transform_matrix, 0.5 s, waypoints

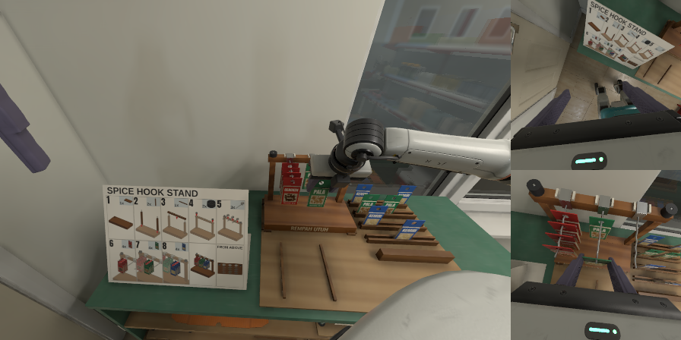R 413 -433 1009, 41 -26 -87, -54 -84 0, 58. L 414 151 1279, 0 0 -100, 0 -100 0, 128. Base. Head -30 36. Camera 146 -44 1386, 70 -41 -59, -50 -87 0
right matrix: 0.736 -0.541 0.407 0.413 -0.473 -0.841 -0.263 -0.433 0.485 0.001 -0.875 1.009; gripper: 0.058
left matrix: 1.000 0.000 0.000 0.414 0.000 -1.000 0.000 0.151 0.000 0.000 -1.000 1.279; gripper: 0.128
base: 0.000 0.000 0.000
head: -0.525 0.628

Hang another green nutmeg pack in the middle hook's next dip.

right matrix: 0.732 -0.542 0.413 0.466 -0.472 -0.841 -0.265 -0.467 0.491 0.000 -0.871 1.005; gripper: 0.054
head: -0.523 0.628
